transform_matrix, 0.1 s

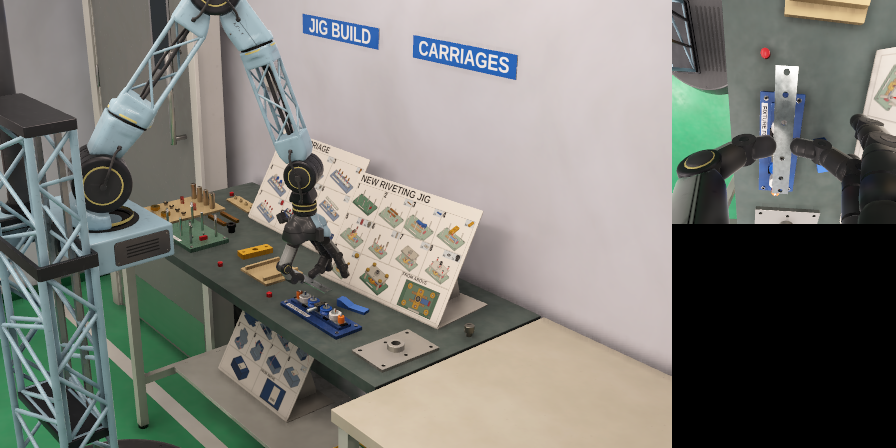R 464 -246 81, 1 0 -100, 100 0 1, 16, tips 0 -22 159, 30 95 176, 0 18 160, -30 99 175. Base. Camera -753 -1840 1011, 59 72 -36, 77 -64 0
matrix: 0.002 1.000 0.013 0.464 1.000 -0.002 0.001 -0.246 0.001 0.013 -1.000 0.081; gripper: 0.016; thumb: 0.000 -0.022 0.159; index: 0.030 0.095 0.176; middle: 0.000 0.018 0.160; ring: -0.030 0.099 0.175
base: 0.000 0.000 0.000

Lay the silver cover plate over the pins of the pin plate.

matrix: 0.020 1.000 0.004 0.459 1.000 -0.020 -0.002 -0.295 -0.002 0.004 -1.000 0.074; gripper: 0.001; thumb: 0.000 -0.010 0.151; middle: 0.000 -0.002 0.149
base: 0.000 0.000 -0.001
